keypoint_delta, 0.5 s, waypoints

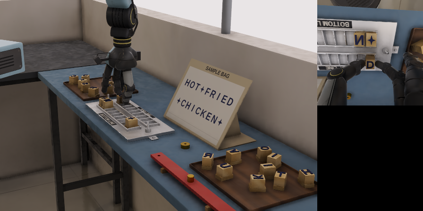R -123 493 1534, -2 100 3, -45 -3 89, 25, tips 0 -25 176, 30 99 175, 0 23 178, -30 95 176. Camera 535, 0 33 95, 100 0 0

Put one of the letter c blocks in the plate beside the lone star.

R493463507506501491494500510t500494500i500523484m500506501r500525484
